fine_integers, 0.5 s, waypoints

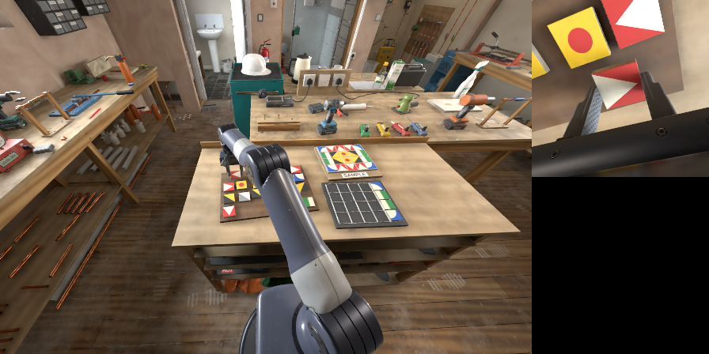R 646 294 46, 1 0 -100, -10 100 0, 47. Base. Camera 22 154 674, 69 -1 -73, -1 -100 0
64583,29424,4610,-1546,31281,17,4700,0,0,0

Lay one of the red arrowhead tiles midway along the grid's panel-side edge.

63488,20225,6862,2775,31186,56,4118,-19,-22,0
